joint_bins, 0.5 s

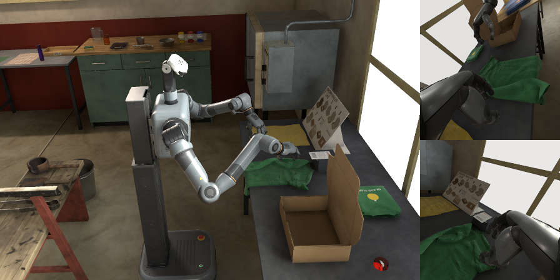R joints 24 33 -17 115 46 -67 25, 611 -108 178, 9 41 -91, 92 32 23, 42, tips 17 17 123, 26 76 124, 6 76 124, -15 76 121. L joints 14 50 -15 133 58 -79 4, 489 166 145, 0 0 -100, -70 71 0, 37, tips 17 -20 124, 26 -73 125, 6 -73 124, -15 -73 121. Torso joints 633. Base. Camera 246 -1768 1210, -1 88 -48, 100 -2 -4

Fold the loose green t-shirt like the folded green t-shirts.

131 134 140 128 163 103 45 113 128 128 128 128 128 128 128 128 128 128 128 128 128 128 128 128 129 127 128 99 128 128 128 128 128 128 128 128 128 128 128 128 127 128 128 128
